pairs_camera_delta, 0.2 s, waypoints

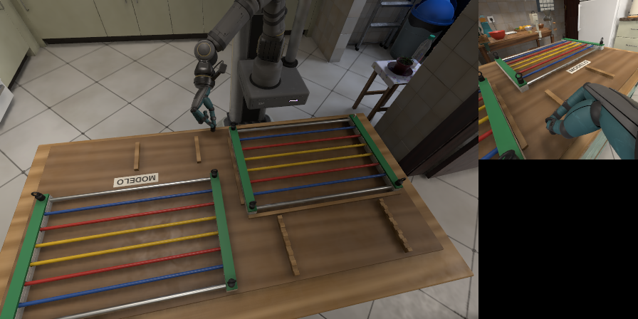R -86 -110 746, 49 82 29, -77 56 -30, 0, tips 12 34 104, 14 42 105, 5 36 59. Base. Camera 612, 6 -57 -82

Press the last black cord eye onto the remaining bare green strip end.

position x=+67 y=-42 z=-37 rotation rx=+0.3 ry=-2.9 rz=-4.1 grip=+1 thumb thumb_x=+0 thumb_y=+4 thumb_z=-1 index index_x=+1 index_y=-5 index_z=-2 middle middle_x=+0 middle_y=+0 middle_z=-2 | base forward=-1 left=+1 turn_left=+0.0
